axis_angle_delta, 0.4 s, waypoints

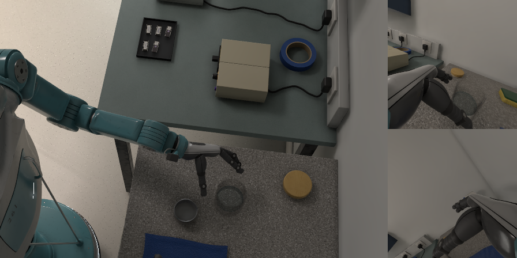R 543 -143 323, 38 92 -13, 92 -39 -5, 96, tips 15 -12 123, 21 106 124, 4 106 125. L 615 160 81, 54 -62 -58, -75 -66 0, 96, tips 15 12 123, 21 -106 124, 4 -106 125. Camera 544 -339 1386, -1 44 -90, 99 11 4

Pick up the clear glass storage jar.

right position: 0.0 0.0 0.0
left position: 2.6 -3.0 -2.8; rotation: -0.19 -0.98 0.09 0.5; thumb: 0.0 -0.4 0.1; index: 0.0 0.5 0.1; middle: 0.0 0.5 0.0
